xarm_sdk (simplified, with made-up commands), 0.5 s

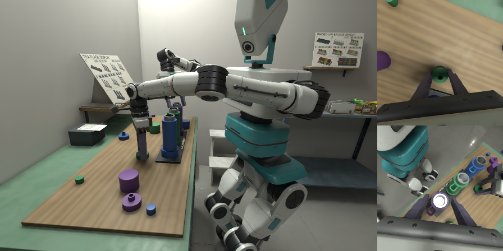R 349 -216 185, -14 45 -88, 95 30 0, 73. L 539 -37 27, 0 0 -100, 10 -99 0, 50. Base. Camera 563 660 394, -28 -90 -33, -96 30 2
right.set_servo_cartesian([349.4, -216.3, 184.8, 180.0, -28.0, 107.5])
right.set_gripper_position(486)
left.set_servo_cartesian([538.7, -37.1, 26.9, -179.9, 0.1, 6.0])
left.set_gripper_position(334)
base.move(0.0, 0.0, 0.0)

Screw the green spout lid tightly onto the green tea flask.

right.set_servo_cartesian([377.8, -202.6, 233.7, 180.4, -34.4, 115.2])
left.set_servo_cartesian([527.0, -43.6, 137.3, -179.9, 0.0, 13.6])
left.set_gripper_position(272)
